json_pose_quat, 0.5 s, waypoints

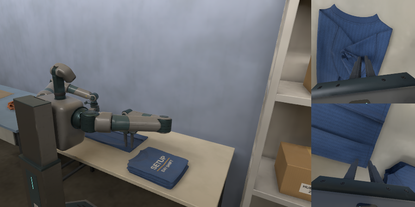R 430 -233 840, 3 -2 -100, 25 -97 3, 38. L 553 280 835, -3 -1 -100, 90 43 -4, 13. Base. Camera -666 -1124 1664, 81 49 -32, 53 -84 5
{"right": {"position": [0.430, -0.233, 0.840], "rotation": [0.013, 0.992, 0.127, 0.016], "gripper": 0.038}, "left": {"position": [0.553, 0.280, 0.835], "rotation": [0.012, -0.533, -0.846, 0.014], "gripper": 0.013}, "base": [0.000, 0.000, 0.000]}

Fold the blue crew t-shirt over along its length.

{"right": {"position": [0.426, -0.232, 0.826], "rotation": [-0.002, 0.999, 0.045, -0.002]}, "left": {"position": [0.554, 0.280, 0.820], "rotation": [0.012, -0.522, -0.853, 0.014]}}
